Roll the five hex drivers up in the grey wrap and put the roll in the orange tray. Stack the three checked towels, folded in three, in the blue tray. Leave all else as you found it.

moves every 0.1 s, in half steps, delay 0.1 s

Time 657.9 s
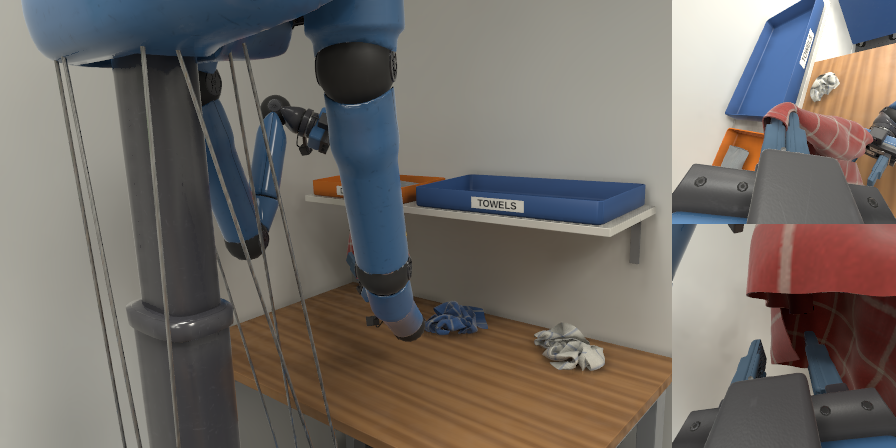C511 R512588604458449575587500549045e521567500 L521523603591541490462570439005e450568573

hold
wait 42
R500500500500500500460
R500500500500500500460
R500498500500500500460
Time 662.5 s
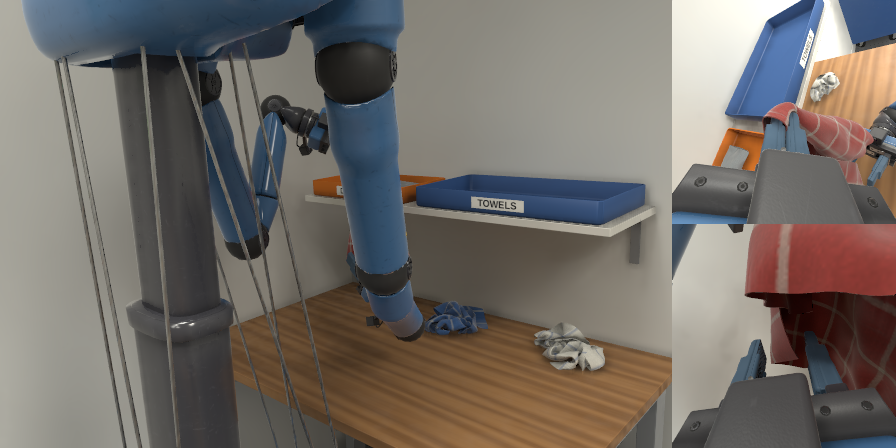C511 R512588604458449575587500549045e521567500 L521523603591541490462570439005e450568573

hold
hold
R500500498500500500470
hold
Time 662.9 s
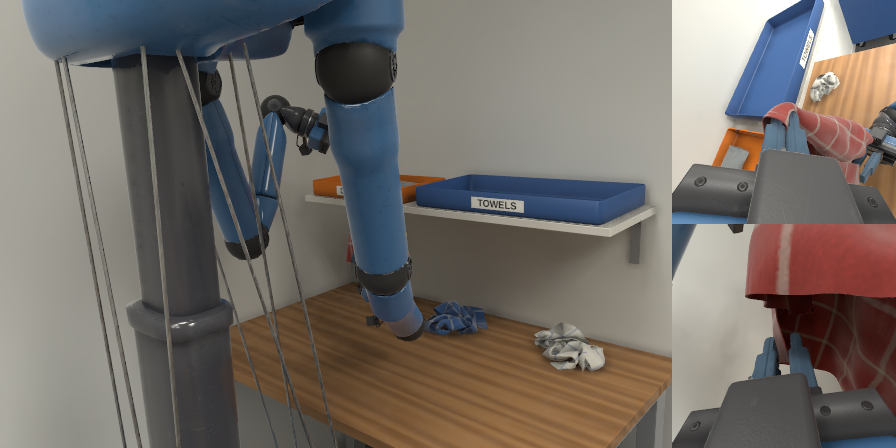C511 R512588604458449575587500549008e521567500 L521523603591541490462570439005e450568573

hold
hold
hold
hold
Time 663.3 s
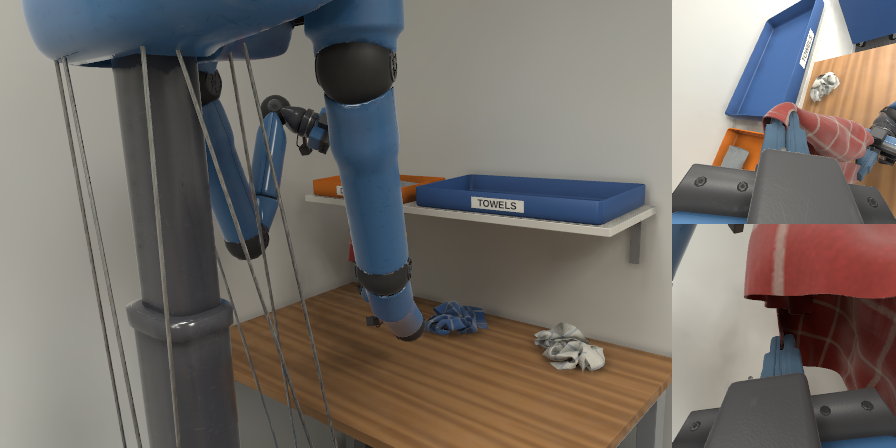C511 R512588604458449575587500549002e521567500 L521523603591541490462570439005e450568573

hold
hold
hold
hold
